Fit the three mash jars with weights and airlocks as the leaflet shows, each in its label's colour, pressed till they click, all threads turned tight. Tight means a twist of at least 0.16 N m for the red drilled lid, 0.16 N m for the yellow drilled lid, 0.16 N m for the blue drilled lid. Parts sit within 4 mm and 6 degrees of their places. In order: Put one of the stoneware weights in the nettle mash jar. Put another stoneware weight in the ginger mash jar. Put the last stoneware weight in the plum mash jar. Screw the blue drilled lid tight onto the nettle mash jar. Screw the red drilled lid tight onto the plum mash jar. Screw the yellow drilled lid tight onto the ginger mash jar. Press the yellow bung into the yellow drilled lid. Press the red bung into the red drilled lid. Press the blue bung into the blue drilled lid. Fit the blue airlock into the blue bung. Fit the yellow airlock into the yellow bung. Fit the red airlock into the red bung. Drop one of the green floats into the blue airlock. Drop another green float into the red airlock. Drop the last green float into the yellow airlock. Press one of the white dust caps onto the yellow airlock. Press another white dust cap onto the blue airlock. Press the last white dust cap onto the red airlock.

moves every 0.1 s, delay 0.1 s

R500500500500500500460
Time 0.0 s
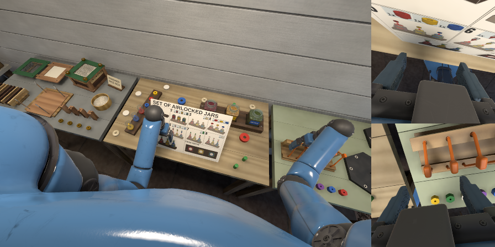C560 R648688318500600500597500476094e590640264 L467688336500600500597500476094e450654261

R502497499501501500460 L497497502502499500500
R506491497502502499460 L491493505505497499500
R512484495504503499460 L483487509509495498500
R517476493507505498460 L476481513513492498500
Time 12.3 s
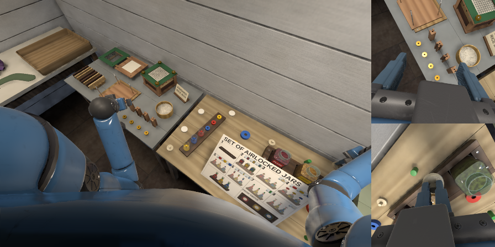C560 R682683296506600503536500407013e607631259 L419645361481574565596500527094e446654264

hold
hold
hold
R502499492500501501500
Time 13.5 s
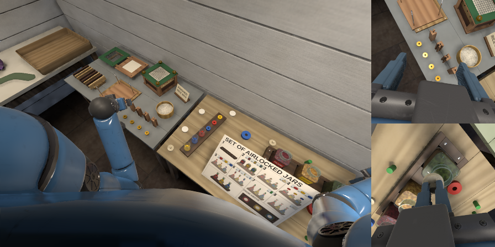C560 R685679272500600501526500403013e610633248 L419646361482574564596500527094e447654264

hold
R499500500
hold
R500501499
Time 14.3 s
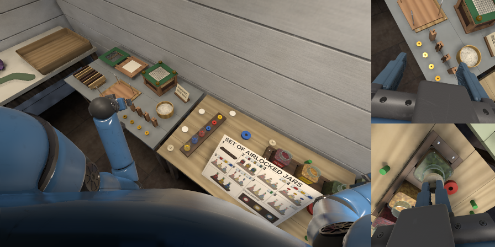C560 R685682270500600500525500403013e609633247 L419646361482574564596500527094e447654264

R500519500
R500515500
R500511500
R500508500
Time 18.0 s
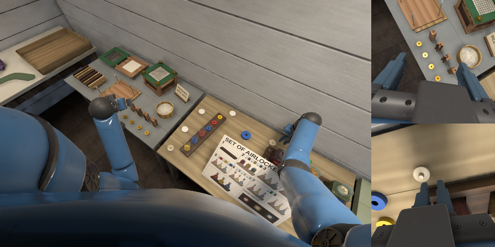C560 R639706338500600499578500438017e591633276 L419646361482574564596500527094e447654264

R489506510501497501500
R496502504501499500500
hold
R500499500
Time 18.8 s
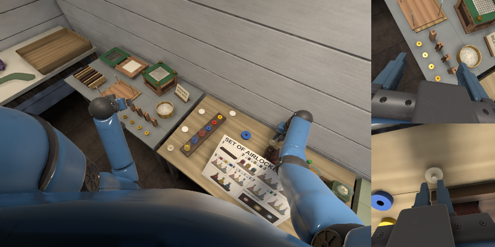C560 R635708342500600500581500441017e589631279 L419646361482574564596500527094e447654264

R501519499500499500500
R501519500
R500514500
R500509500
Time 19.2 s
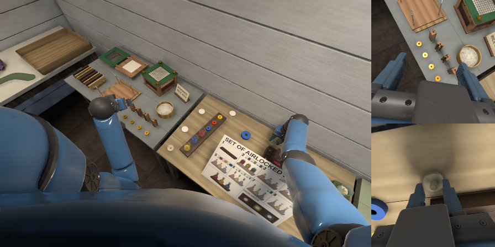C560 R635717342499600500581500442035e592627282 L419646361482574564596500527094e447654264

hold
hold
hold
hold
R500500500500500500475
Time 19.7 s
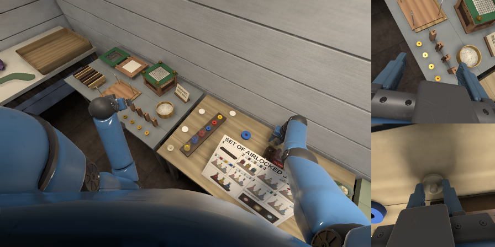C560 R635718342499600500581500442035e593626284 L419646361482574564596500527094e447654264

hold
hold
hold
hold
hold
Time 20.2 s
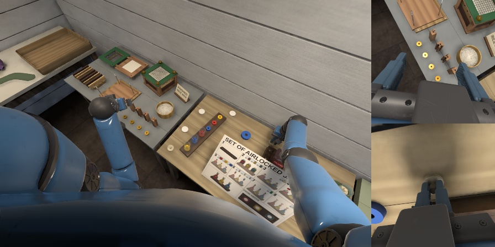C560 R635719342499600500581500442013e593626284 L419646361482574564596500527094e447654264

hold
R500500499500500500496
R500499499
R500498500
R500494501
R500490500
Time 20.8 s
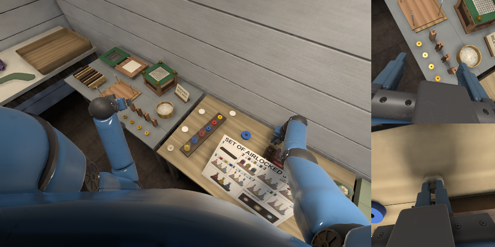C560 R635718342499600500581500442013e593626284 L419646361482574564596500527094e447654264

R504484496500501500500
R512477491500503500500
R522471485500504500500
R530469479500505500500
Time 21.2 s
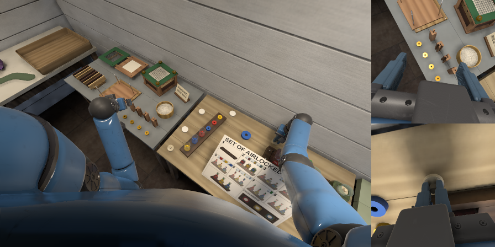C560 R638711340500600500580500440013e591630279 L419646361482574564596500527094e447654264

R534469476500506500500
R536469475500506500500
R536468475500506499500
R536469476500506499500
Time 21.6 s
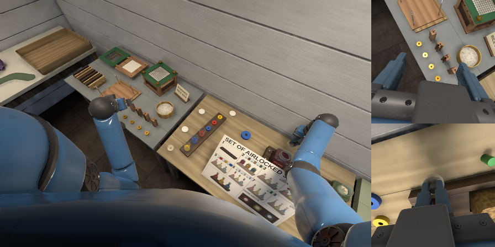C560 R652697331500600501575501434013e596631274 L419646361482574564596500527094e447654264

R536469476500506500500
R535469475500507500500
R534471476500506499500
R531474479500505499500
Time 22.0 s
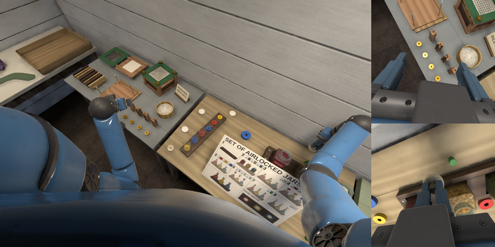C560 R668683319500600501568501426013e605627270 L419646361482574564596500527094e447654264

R525479483499504500500
R518484487499503500500
R511490492500502500500
R504496497
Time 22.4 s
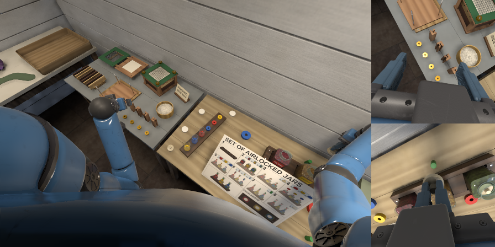C560 R680673311501600501563500422013e612622268 L419646361482574564596500527094e447654264

hold
hold
hold
B498503500
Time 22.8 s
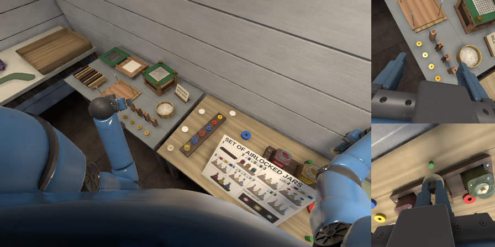C560 R681673311501600501562500422013e613622268 L419646361482574564596500527094e447654264

B492510500
B483519500
B475526501
B472530501
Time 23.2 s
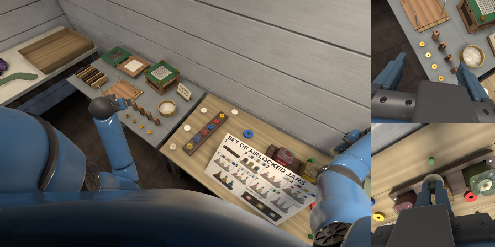C560 R679674310500600500562500422013e612621267 L419646360481574564596501527094e446653263

B472531501
B475527500
B482519500
B492509500
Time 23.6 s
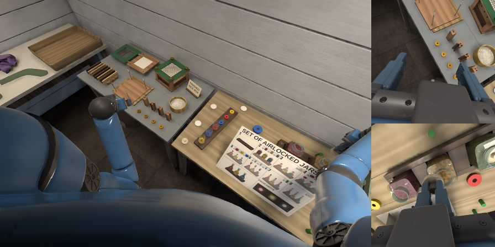C559 R682672311502600501562500422013e617622270 L420646361482574565596499527094e451654266

hold
hold
hold
hold
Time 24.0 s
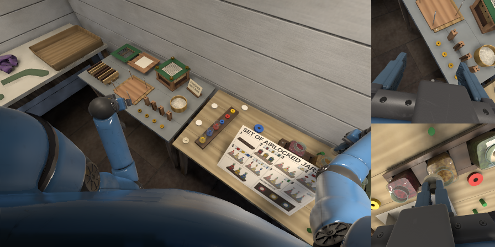C560 R680674311500600501562500422013e611622267 L419646360481574564596500527094e446654263

hold
hold
hold
hold
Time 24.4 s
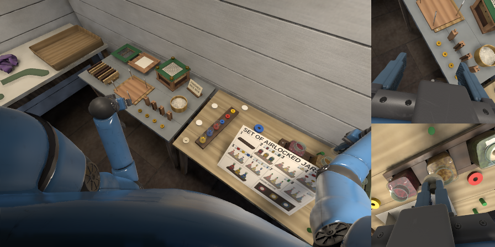C560 R681672311501600501562500422013e614622268 L420646361482574565596500527094e448654265

hold
hold
R500502497500501500500
R499503492500502500500
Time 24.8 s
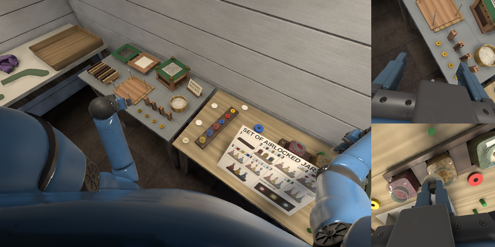C560 R680673311501600501562500422013e612622267 L419646360481574564596500527094e446654263

R500507488500504500500
R501511485499505500500
R502512487499504501500
R502509491500503501500
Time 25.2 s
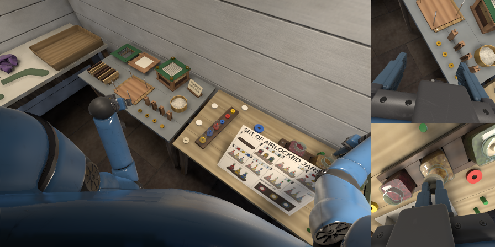C560 R681677306500600500557500418013e613624266 L420646361482574564596500527094e448654264

R501504495
hold
hold
hold
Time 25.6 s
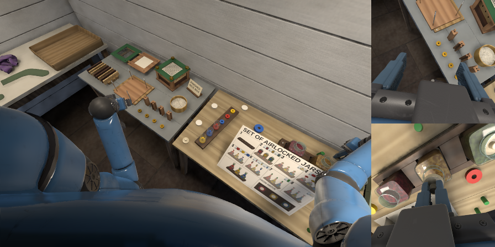C560 R681679304500600500556500417013e612624264 L419646361482574564596500527094e447654264

hold
hold
hold
hold
R499507499
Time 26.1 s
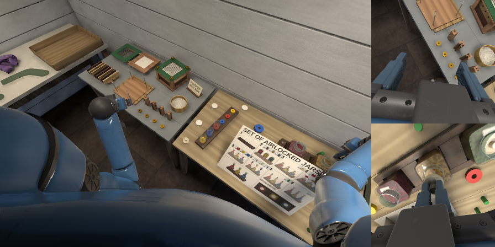C560 R681679304500600500556500417013e612624264 L419646361482574564596500527094e447654264

R499516498
R499521498
R500521499
R500519500
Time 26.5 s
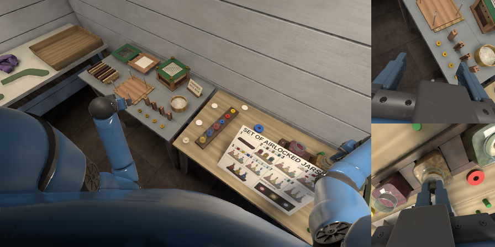C560 R681686303500600500556500417013e612625264 L419646361482574564596500527094e447654264

R500516500
R500511500
R500507499
R500503500
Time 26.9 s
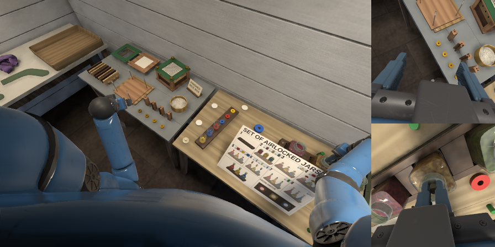C560 R681693303500600500556500417013e612624264 L419646361482574564596500527094e447654264

hold
R500499500
hold
R500500500500500500510
R500500500500500500504
R500498500
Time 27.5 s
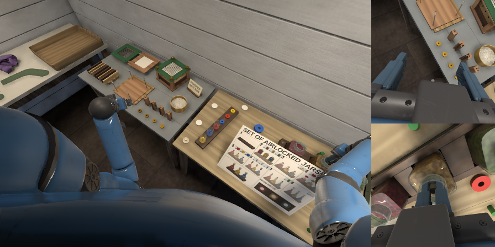C560 R681694303500600500556500417013e612624264 L419646361482574564596500527094e447654264

R500492500
R498485501
R488478507500497500500
R473479515500494500500
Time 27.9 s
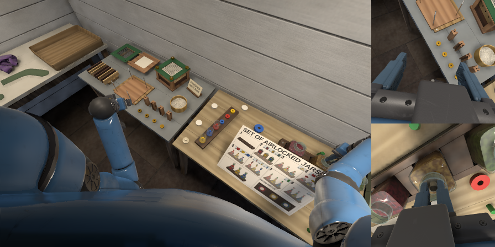C560 R681691303500600500556500417017e611625264 L419646361482574564596500527094e447654264

R460485523500492499500
R451490528500490500500
R448493529500489500500
R447494529500489500500
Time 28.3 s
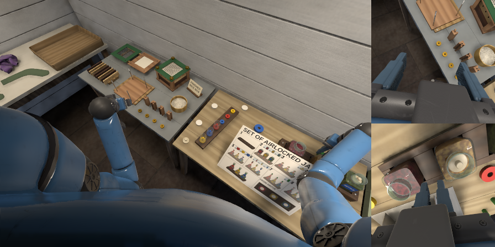C560 R665683313501600500565500424017e601633266 L420646361482574564596500527094e447654264

R446495528500489501500
R446496526500488501500
R446497525500488501500
R444498525500488501500
